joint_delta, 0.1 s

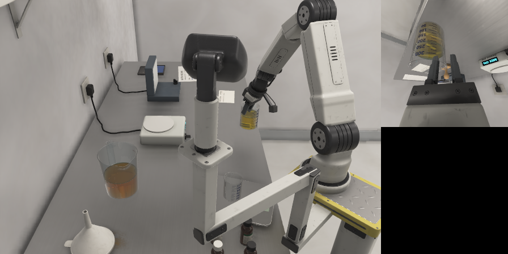R joints 28 28 115 27 22 -53, 529 -187 93, 34 1 -94, -2 100 0, 22. Camera -165 766 754, 62 -58 -54, -69 -73 -1

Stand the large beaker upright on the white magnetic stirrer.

R495533483517484487495
